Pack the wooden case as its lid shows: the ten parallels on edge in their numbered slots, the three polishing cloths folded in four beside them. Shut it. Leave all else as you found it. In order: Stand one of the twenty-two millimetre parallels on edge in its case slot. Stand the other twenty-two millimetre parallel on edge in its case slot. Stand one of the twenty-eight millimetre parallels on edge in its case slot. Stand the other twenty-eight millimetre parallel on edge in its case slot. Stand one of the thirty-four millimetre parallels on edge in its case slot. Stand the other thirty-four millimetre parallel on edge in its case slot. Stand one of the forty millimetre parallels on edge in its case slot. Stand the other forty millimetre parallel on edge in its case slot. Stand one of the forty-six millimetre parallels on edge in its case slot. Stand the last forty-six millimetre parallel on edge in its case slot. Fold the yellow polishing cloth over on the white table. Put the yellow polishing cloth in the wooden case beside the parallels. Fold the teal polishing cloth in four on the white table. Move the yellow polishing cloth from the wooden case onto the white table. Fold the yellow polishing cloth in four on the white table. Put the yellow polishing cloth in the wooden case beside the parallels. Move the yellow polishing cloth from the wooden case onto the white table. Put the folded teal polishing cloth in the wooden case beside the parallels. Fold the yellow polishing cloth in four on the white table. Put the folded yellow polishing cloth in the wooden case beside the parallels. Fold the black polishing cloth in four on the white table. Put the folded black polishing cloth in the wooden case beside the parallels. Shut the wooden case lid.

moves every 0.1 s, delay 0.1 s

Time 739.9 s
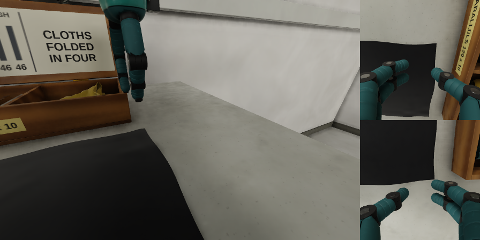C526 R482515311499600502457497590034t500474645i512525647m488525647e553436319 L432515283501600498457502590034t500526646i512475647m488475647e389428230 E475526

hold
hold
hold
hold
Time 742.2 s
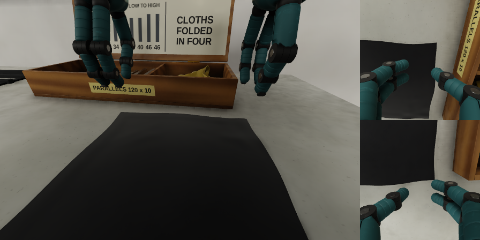C530 R533517308500600503514497599034t500474645i512525647m488525647e597436276 L476516312499600498514502599034t500526646i512475647m488475647e412428292 E508530

R498523504 L498523503
R498522503 L498522503
R498520503 L498521502
R498518503 L498518502
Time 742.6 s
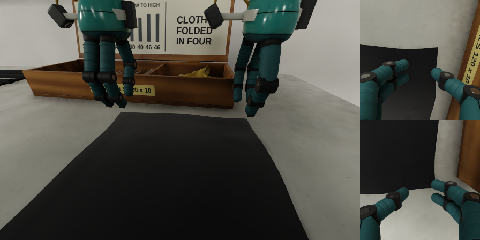C530 R532526310501600503514497599034t500474645i512525647m488525647e595442278 L475526313499600497514503599034t500526646i512475647m488475647e413433295 E508530

R499514502 L499514501
R500510501e498503502 L500510501
R500507500e498501501 L500508500e503501502
R500506500e499502501 L499507500
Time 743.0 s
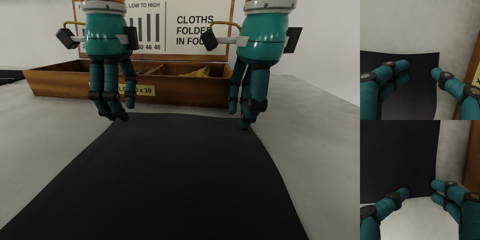C530 R532533311501600503514497599034t500474645i512525647m488525647e594445280 L475532314500600497514503599034t500526646i512475647m488475647e414436296 E508530

R500505500 L500505500
R500505500 L500505500
hold
R500502500 L500501500
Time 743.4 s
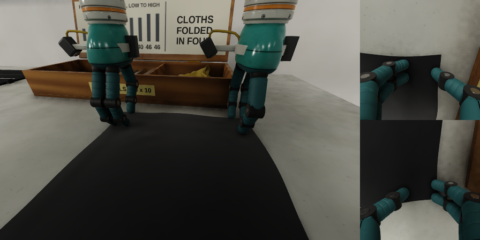C530 R532535311501600503514497599034t500474645i512525647m488525647e593446281 L475535314500600498514502599034t500526645i512475647m488475647e415437297 E508530

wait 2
Rt500504500i500495500m500495500 Lt500495500i500505500m500506500
hold
Rt500504500i500495500m500495500 Lt500495500i500505500m500506500
Rt500504500i500495500m500495500 Lt500495500i500505500m500506500
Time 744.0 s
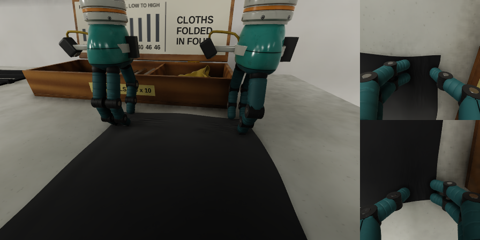C530 R532535311501600503514497599029t500476645i512522647m488522646e593446281 L475535314500600498514502599028t500523645i512478647m488479647e415437297 E508530

Rt500504500i500495500m500495500 Lt500495500i500505500m500506500
Rt500504500i500495500 Li500505500m500506500
Rt500504500i500495500m500496500 Lt500496500i500505500m500506500
Rt500504500i500495500m500496500 Lt500496500i500505500m500506500
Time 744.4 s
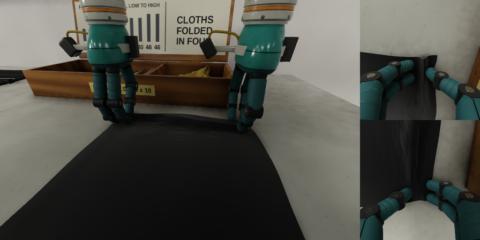C530 R532535311501600503514497599020t500480645i512518647m488517646e593446281 L475535314500600498514502599016t500517645i512483647m488485647e415437297 E508530

Rt500504500i500495500m500496500 Lt500496500i500505500m500506499
Rt500504500i500495500m500496500 Lt500496500i500505500m500506499
Rt500504500i500495500m500496500 Lt500496500i500505500m500506500
Rt500504500i500495500m500496500 Lt500496500i500505500
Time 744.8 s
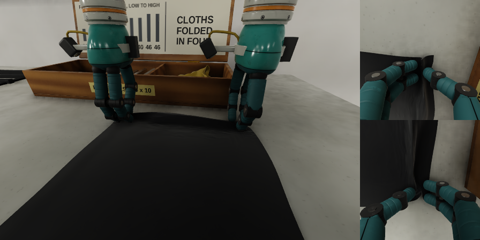C530 R532535311501600503514497599011t500485645i512513646m488513646e593446281 L475535314500600498514502599006t500513645i512489647m488491646e415437297 E508530

Rt500504500i500495500m500496500 Lt500496500i500505500m500505500
Rt500504500i500495500m500496500 Lt500495500i500505500m500506500
Rt500504500i500495500m500496500 Lt500495500i500506500
Rt500505500i500495500m500496500 Lt500500499i500506499
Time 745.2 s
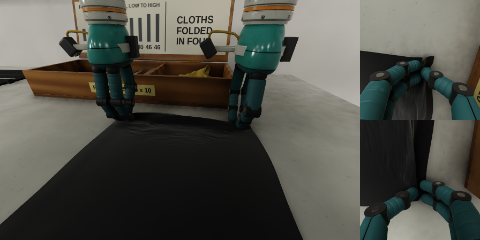C530 R532535311500600503514497599002t500489645i512508647m488508646e593446281 L475535314500600498514502599000t500510646i512493647m488495647e415437297 E508530

Rt500505500i500495500m500495500 Lt500497499i500503499
Rt500506500i500499500m500495500 Lt500493497i500505497m500507497
Rt500501499i500499499m500494500 Lt500489496i500507497m500508496
R501503500t500504498i500496498m500497498 Lt500489496m500509496
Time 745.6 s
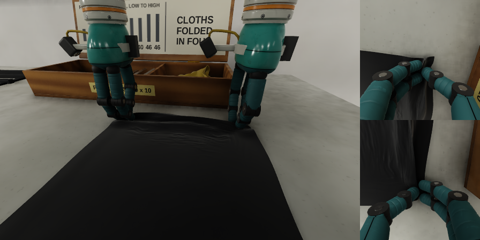C530 R532535311500600503514497599000t500490647i512506648m488506647e593446281 L475535314500600498514502599000t500511646i512495647m488497648e415437297 E508530

Rt500508497i500493498m500495498 Li500507497
Rt500511496i500491497m500494497
hold
hold
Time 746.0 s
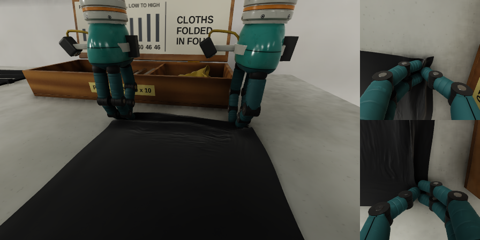C530 R532535311500600503514497599000t500492646i512505647m488503646e593446281 L475535314500600498514502599000t500510646i512495647m488497648e415437297 E508530

R501502500t500509496 Lt500489496i500508497
R501501500m500496498 L499501500t500488495i500508496
R501500500i500491496 L499500500
R501498500 L499498499
R501495500 L500495499
R500493500 L500493500m500509495
R500493500 L500493500
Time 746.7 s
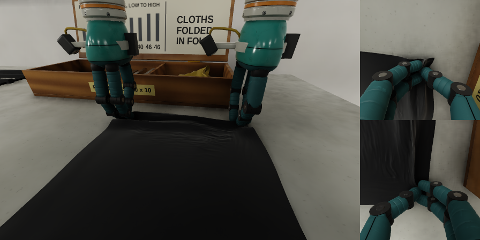C530 R532533311501600503514497599000t500493646i512505647m488500645e593445280 L475533314500600498514503599000t500509646i512495647m488497648e414436297 E508530

R500493500 L500492500
R500492500 L500491501
R500491500 L500490501
R500490500 L500490500
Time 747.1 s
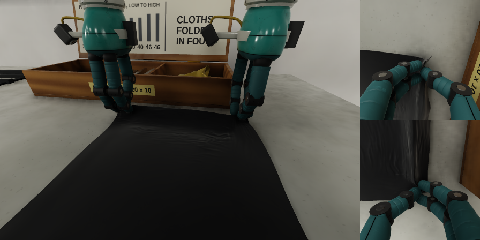C530 R532530311501600503514497599000t500493646i512505647m488500645e594444280 L475530314500600498514502599000t500509646i512495647m488497648e413435296 E508530

R500489501 L500490500m500510496
R501490501 L500491501
R501493501 L500492501
R500496500 L500495501
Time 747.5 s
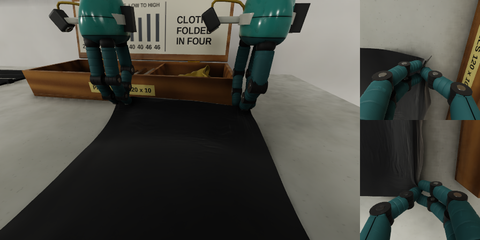C530 R532525311501600503514497599000t500493646i512505647m488500645e594441279 L475526314500600498514502599000t500509646i512495647m488497648e413433294 E508530

hold
R500500500 L500500500
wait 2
R500499500 L500499500
R500497501 L500497500
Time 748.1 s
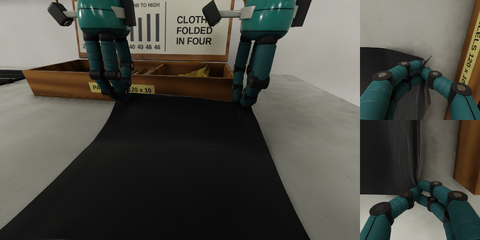C530 R532524311501600503514497599000t500493646i512505647m488500645e595441278 L475524315500600498514502599000t500509646i512495647m488497648e412432294 E508530

R500491501 L500491501
R501486501e499490497 L500486501
R501480502 L500480502
R500477502 L500477503
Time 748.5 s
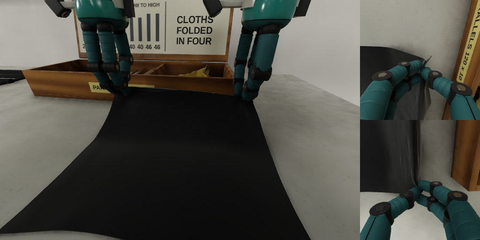C530 R532521312501600503514497599000t500493646i512505647m488500645e595439278 L475520315500600498514502599000t500509646i512495647m488497648e412431293 E508530

R500476502 L501475503e499487493
R501475502 L501475503
R501474502 L500474502
R500475503 L500475502
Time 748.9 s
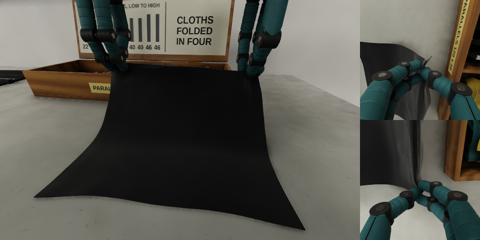C530 R532510312500600503514497599000t500493646i512505647m488500645e595434275 L475510316500600498514502599000t500509646i512495647m488497648e411426290 E508530

R500476503 L500475503
R501476504 L500475504
R501475504 L501475504
R501475504e497488496 L501476504
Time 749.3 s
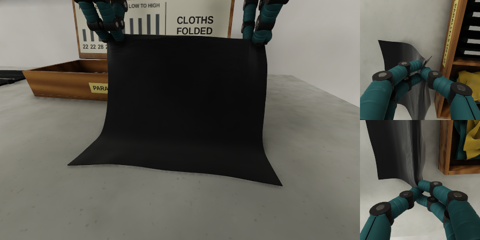C530 R532499314500600503514497599000t500493646i512505647m488500645e595430274 L475499318499600498514502599000t500509646i512495647m488497648e410423288 E508530

R500475505e496489497 L501476505
R500476505e496491498 L501475505
R501476504e496491497 L500475505499500500500e502494497
R501476504e495491497 L500475504e503493496
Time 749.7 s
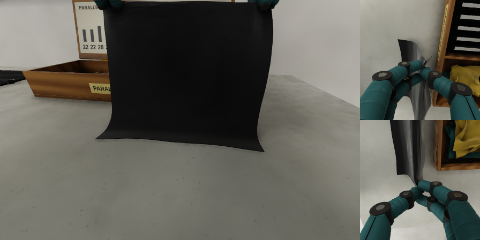C530 R533488316500600503514497599000t500493646i512505647m488500645e594426272 L476488320499600498514502599000t500509646i512495647m488497648e411419286 E508530

R501476505e496492497 L501476504500500500500
R500475505 L501475504
R500479504 L501479504
R500485503 L501484503
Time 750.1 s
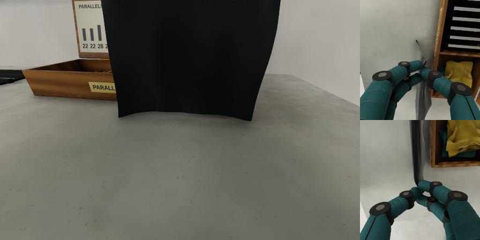C530 R533476318500600503515497599000t500493646i512505647m488500645e592421271 L476476322500600498514502599000t500509646i512495647m488497648e413416285 E508530

R500490502 L500490502
R500495501 L500495501
hold
hold
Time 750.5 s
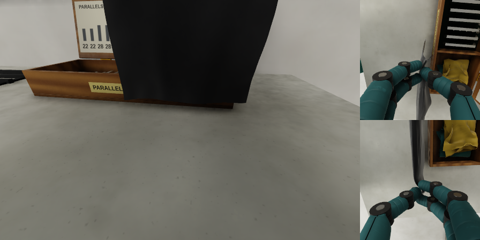C530 R533472319500600503514497599000t500493646i512505647m488500645e590420271 L476472323499600497514503599000t500509646i512495647m488497648e414415284 E508530

hold
hold
R501501500 L499502500
R501503500 L499504500
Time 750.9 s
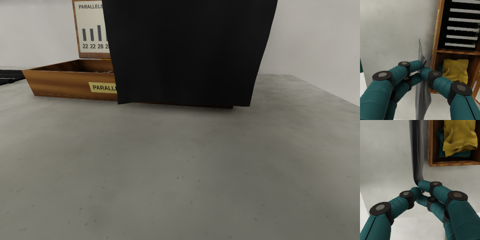C530 R533472319500600503514497599000t500493646i512505647m488500645e590420271 L476472323499600498514503599000t500509646i512495647m488497648e414415284 E508530

R500508498 L500508499
R499513495 L500512496
R499516491 L498515491
R499517488 L498517488
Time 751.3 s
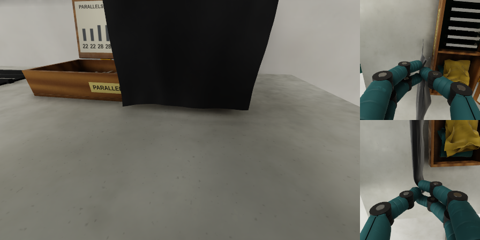C530 R533475318500600503514497599000t500493646i512505647m488500645e591421271 L476475322499600497514503599000t500509646i512495647m488497648e413416285 E508530

R498517485 L498517485
R498517483e506499496 L498517484
R498516482e506499496 L497517483
R498516482 L497517483
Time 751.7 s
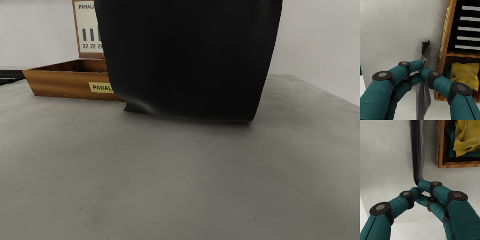C530 R532483312500600503514497599000t500493646i512505647m488500645e594422270 L475482316499600498514502599000t500509646i512495647m488497648e409417284 E508530

R498517483 L498517483
R498516483 L498516483
R498516483 L497516483
R498517482 L497517483
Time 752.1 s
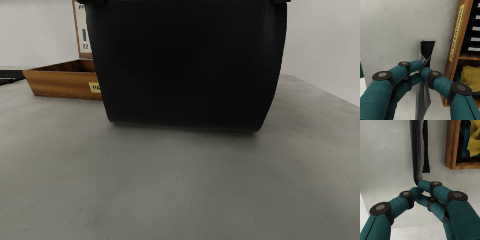C530 R531490304500600503514497599000t500493646i512505647m488500645e597424269 L474490308499600498514502599000t500509646i512495647m488497648e406419283 E508530

R498517482 L498517483e497500498
R498517483 L498517483
R498517483 L498517483
R498517484 L497517484
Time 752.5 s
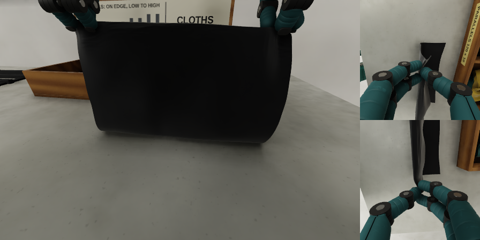C530 R530498296500600503514497599000t500493646i512505647m488500645e598425269 L473497300500600498514502599000t500509646i512495647m488497648e404419282 E508530

R498516483 L497517484
R498517483 L498517483
R498517483e498501502 L498517483
R499516483 L498517484
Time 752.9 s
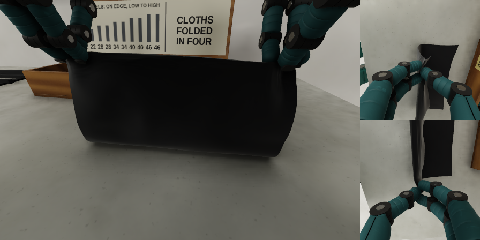C530 R529505289500600503514497599000t500493646i512505647m488500645e598427270 L472505293500600497514503599000t500509646i512495647m488497648e403421283 E508530

R498513485 L497515486
R498512489 L498512489
R499507493 L499507493
R500503496 L500503497
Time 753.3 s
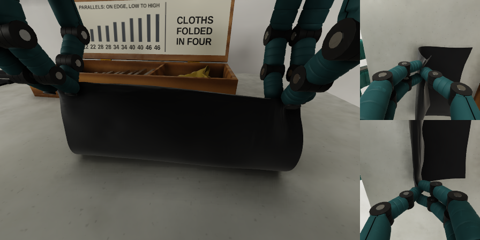C530 R528511283500600503514497599000t500493646i512505647m488500645e597428271 L471511286500600497514503599000t500509646i512495647m488497648e403423284 E508530

L500501499
R500501500
hold
hold
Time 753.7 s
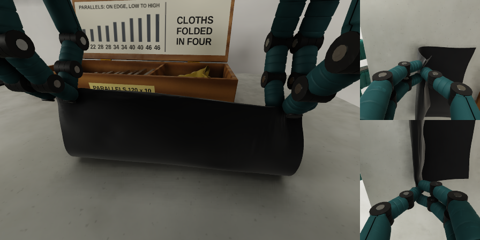C530 R528512281500600503514497599000t500493646i512505647m488500645e597429272 L471512286500600497514503599000t500509646i512495647m488497648e403423284 E508530

hold
R501500501 L500500501
R501501504 L500501504
R501503509 L501503508
R502504513 L501504513
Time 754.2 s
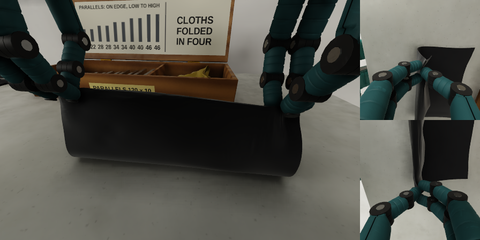C530 R528513283500600503514497599000t500493646i512505647m488500645e597429272 L471513287500600497514503599000t500509646i512495647m488497648e403423284 E508530

R502506515 L502506516e505501504
R502507516 L502508516
R502508516 L502508516
R502509516 L502509516
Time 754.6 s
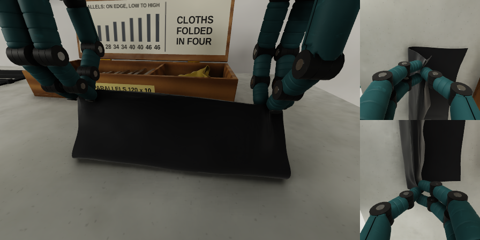C530 R529515289500600503514497599000t500493646i512505647m488500645e597431273 L472515293500600497514503599000t500509646i512495647m488497648e405424286 E508530

R502510516 L502510516
R502511515 L502511515
R502511514e496505504 L501511514
R502512514 L501512514
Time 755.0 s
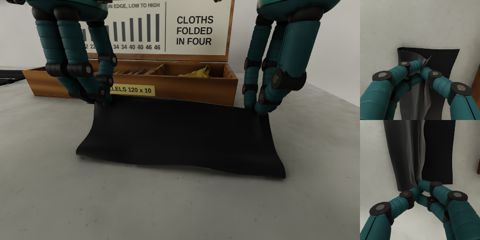C530 R530520296500600503514497599000t500493646i512505647m488500645e597435275 L473520300500600497514503599000t500509646i512495647m488497648e407428289 E508530

R501512514 L502513514
R501513513 L502513513
R502513512 L502513512501500500500
R502514511 L501514512
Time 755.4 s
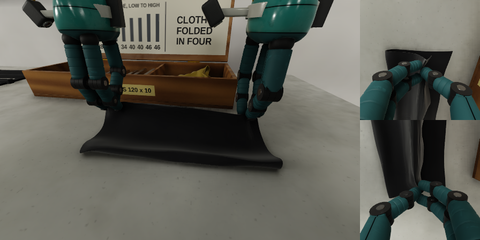C530 R531525302501600503514497599000t500493646i512505647m488500645e595438277 L474525306500600497514503599000t500509646i512495647m488497648e410431292 E508530

R501514510 L501514510
R501512509 L501513508
R501509506 L501509506
R500505502 L500504503
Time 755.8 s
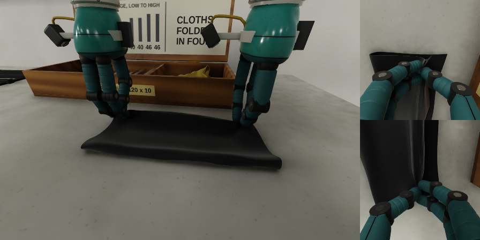C530 R531531306501600503514497599000t500493646i512505647m488500645e594443279 L474531310500600497514503599000t500509646i512495647m488497648e412435295 E508530

hold
R500500500
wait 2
L500500500
R500500501 L500500501
R500500502 L500501502
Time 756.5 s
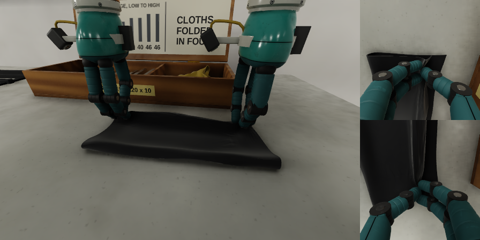C530 R531532307501600503514497599000t500493646i512505647m488500645e594444279 L474532311500600498514502599000t500509646i512495647m488497648e412435295 E508530

R501501502 L500501503
R501501502 L501500503
R501500503 L501500503
R500500502
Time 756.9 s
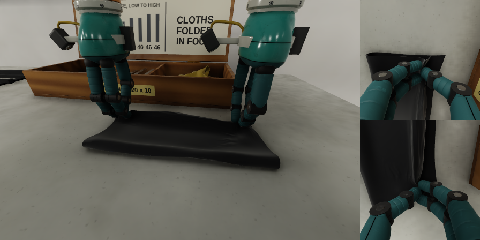C530 R532532307501600503514497599000t500493646i512505647m488500645e594444279 L474532312500600498514502599000t500509646i512495647m488497648e413436296 E508530

L500501501
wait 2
Rt500512494i500488495m500495497 Lt500486493i500510495m500512494
Rt500516491i500485493m500492496 Lt500482491i500513494m500515493
R500500501t500508495i500493496m500500499 L500499501t500491494i500505496m500506495
R500500502t500491499i500509499m500516502 L500499502t500507498i500489499m500489498
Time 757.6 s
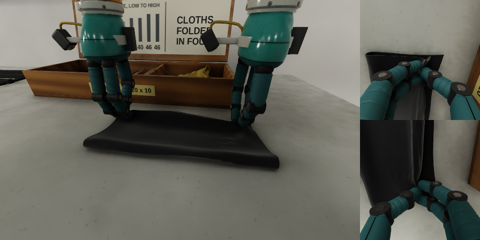C530 R531532308501600503514497599000t500494645i512505647m488500645e594444280 L475532312500600498514502599000t500509646i512496647m488497648e413436296 E508530

R500499502t500479500i500520499m500526502 L500499502t500518500i500479500m500478499
R501499502t500477501i500523500 L500499502t500520501i500477501m500475500
R501499502t500484501i500516500m500516500 Li500484501m500482501
R500499502m500508500 L500499502t500506500i500493500m500492500
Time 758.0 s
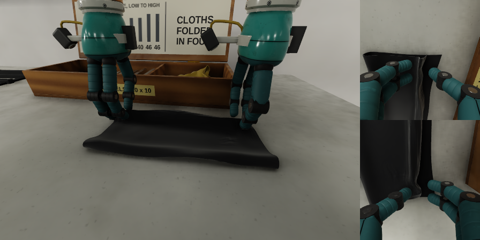C530 R532532309501600503514497599030t500475645i512523646m488522647e594444280 L475532313500600498514502599031t500525646i512477647m488477646e413436296 E508530

R500499502i500502500 L501499502
R500498502 L501499502
R500497501 L500497501e501496499
R500495501 L500494501e501494498
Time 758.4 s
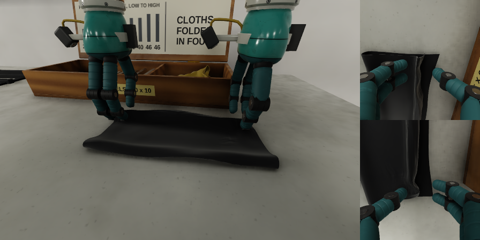C530 R532531310501600503514497599038t500471645i512527646m488527647e594444280 L475531314500600498514502599038t500528645i512473647m488473646e413436296 E508530

R501491501 L500490501
R501487501 L499487501
R501486500 L499486500
R501484500 L499484500
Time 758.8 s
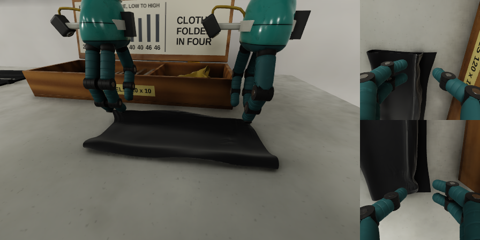C530 R532527310501600503514497599039t500471645i512527646m488527647e594442279 L475527314500600498514502599038t500528645i512473647m488473646e413434295 E508530

R501486501e502490496 L500486500
R500489500e501492497 L500489500
R500493500e501495498 L500493500
R500497500 L500496501
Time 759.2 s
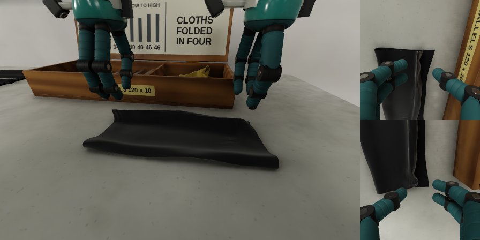C530 R532521310500600503514497599039t500471645i512527646m488527647e595439277 L474521314500600498514502599038t500528645i512473647m488473646e411431293 E508530

hold
hold
hold
R501499500500499500500 L500500500500501500500
R503498499500497500500 L500500499500502500500
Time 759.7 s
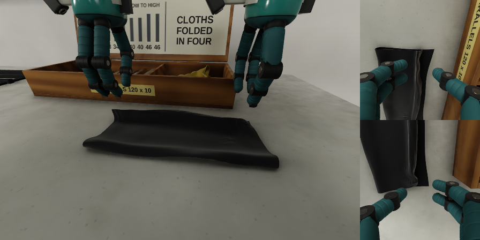C530 R532521310501600503514497599039t500471645i512527646m488527647e595438277 L474520315500600498514502599038t500528645i512473647m488473646e411431293 E508530

R508496497500494500500 L499499498500506500500
R513495496500490500500 L499498497500510500500
R518493494500486500500 L499497495500514501500
R521491493500484500500 L499497495500516501500
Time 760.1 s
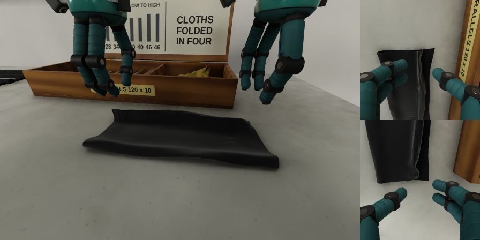C530 R537519309500600503502497600039t500471645i512527646m488527647e598437275 L474520314500600498525502597038t500528645i512473647m488473646e411431293 E508530

R522490492500483500500 L499496495500517500500
R523491492500482500500 L499496494500518500500e498497497
R523491492500482500500 L499496494500518500500
R523490492500482500500 L499496494500518500500
